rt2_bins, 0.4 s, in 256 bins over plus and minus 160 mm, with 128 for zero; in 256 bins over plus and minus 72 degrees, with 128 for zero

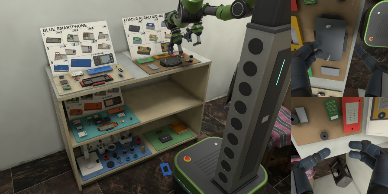R 560 -190 862, 30 2 -95, 95 -8 30, 36, tips 0 -27 130, 12 26 131, -12 26 131. L 492 13 840, 9 -5 -99, -99 7 -10, 78, tips 0 48 145, 12 -46 146, -12 -47 147. Base. Camera -595 922 1365, 73 -45 -52, -53 -85 0

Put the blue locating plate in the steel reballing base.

0 125 128 130 128 128 128 181 128 128 128 128 128 128 128 128 128 125 128 130 128 128 128 96 128 128 128 128 128 128 128 128 128 49 128 128
